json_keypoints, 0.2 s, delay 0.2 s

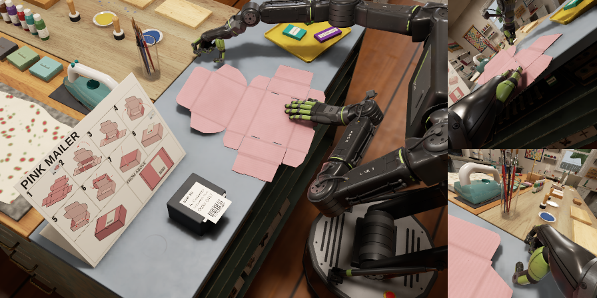R 746 -208 890, 14 41 -90, 99 -8 12, 29, tips 16 17 107, 16 77 108, 6 44 74, -10 40 66, -21 39 60. L 338 -74 821, 27 -7 -96, -93 25 -28, 30, tips 55 -104 74, 27 -143 97, 4 -154 101, -18 -144 98, -40 -123 85. Base. Camera 341 941 1955, 18 -59 -79, -96 -28 -1
{"right": {"points": [728.9, -257.4, 997.8, 722.2, -206.4, 886.7, 770.4, -210.3, 892.7], "thumb": [15.6, 16.6, 107.0], "index": [16.3, 77.1, 107.5], "middle": [6.1, 43.6, 74.1], "ring": [-9.8, 40.1, 66.3], "little": [-21.5, 39.0, 59.6]}, "left": {"points": [305.9, -65.4, 935.9, 314.9, -67.9, 813.7, 361.1, -80.4, 827.5], "thumb": [55.3, -103.8, 74.1], "index": [26.7, -143.2, 97.3], "middle": [4.1, -154.2, 101.2], "ring": [-17.9, -144.5, 98.0], "little": [-39.8, -122.5, 85.4]}, "base": [0.0, 0.0, 0.000]}

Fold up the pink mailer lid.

{"right": {"points": [714.3, -273.5, 966.0, 720.5, -206.4, 863.8, 767.5, -210.2, 875.7], "thumb": [15.6, 16.5, 106.9], "middle": [6.1, 43.6, 74.2], "ring": [-9.9, 40.1, 66.4], "little": [-21.2, 39.0, 60.0]}, "left": {"points": [312.8, -66.0, 924.2, 319.0, -67.0, 803.1, 351.5, -76.0, 809.7], "index": [27.7, -138.9, 102.1], "middle": [5.0, -135.0, 118.2], "ring": [-18.0, -140.6, 103.1], "little": [-39.8, -122.7, 85.3]}, "base": [-0.2, 0.0, 0.000]}
